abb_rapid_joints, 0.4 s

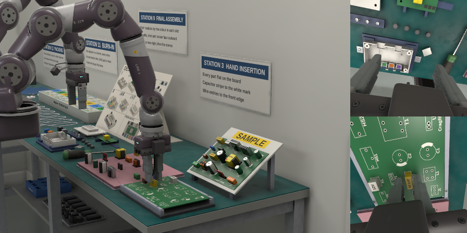R joints 24 38 28 97 0 17 66, 400 -343 41, 0 0 -100, -100 0 0, 21. L joints 16 29 9 111 0 30 -16, 418 290 155, 0 0 -100, 0 -100 0, 94. Torso joints 764. Base. Camera -356 -1762 555, 49 84 -21, 86 -51 -1
T_ROB_R: MoveAbsJ [24.4,37.9,27.9,97.0,-0.2,16.9,65.6], vmax, fine, tool0;
T_ROB_R: g_MoveTo 20.9;
T_ROB_L: MoveAbsJ [15.9,29.4,9.5,110.9,0.0,30.2,-15.9], vmax, fine, tool0;
T_ROB_L: g_MoveTo 94.0;
Set_torso [763.9];
Set_base [0.0,0.0,0.0];

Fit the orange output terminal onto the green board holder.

T_ROB_R: MoveAbsJ [13.8,33.4,27.8,100.3,-0.4,18.3,76.3], vmax, fine, tool0;
T_ROB_R: g_MoveTo 22.1;
Set_base [-0.2,0.0,0.0];
